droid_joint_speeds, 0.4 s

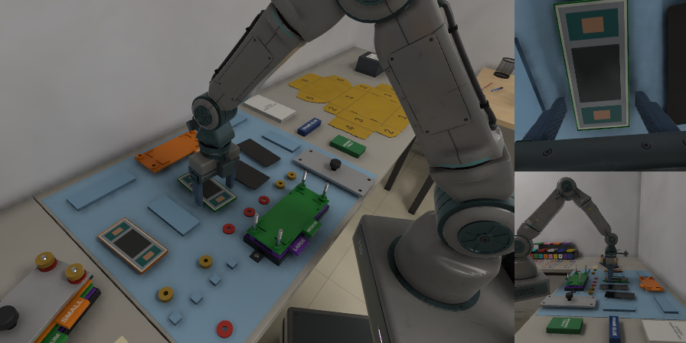R joints 17 35 -6 109 6 36 14, 510 -176 26, 0 0 -100, -64 -77 0, 85. Torso joints 471. Base. Camera 412 360 543, 0 -77 -63, -99 -7 9

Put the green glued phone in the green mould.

[0.00, 0.01, 0.00, 0.00, 0.00, -0.01, 0.00, 0.40, 0.000, 0.000, 0.000, 0.000]
